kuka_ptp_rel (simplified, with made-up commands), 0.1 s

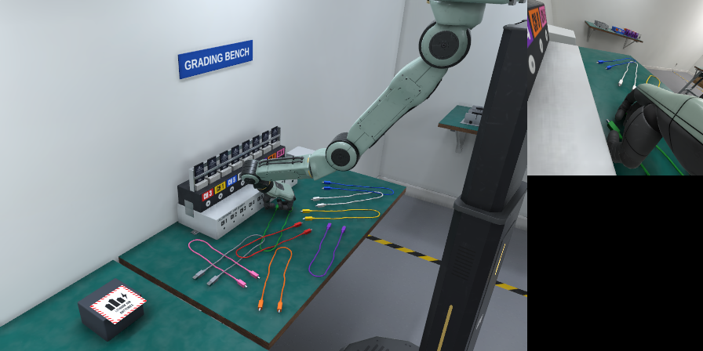R joints -17 28 46 -35 -96 151, 592 7 5, 23 -18 -96, -57 -82 2, 14, tips 22 33 129, 23 79 131, 8 53 89, -13 48 80. Torso joints 779. Base. Camera -301 1133 860, 58 -68 -45, -75 -66 2

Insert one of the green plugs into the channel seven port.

PTP_REL {A1 0.04, A2 0.60, A3 -1.77, A4 0.04, A5 0.97, A6 0.62}
GRIP(13.0)
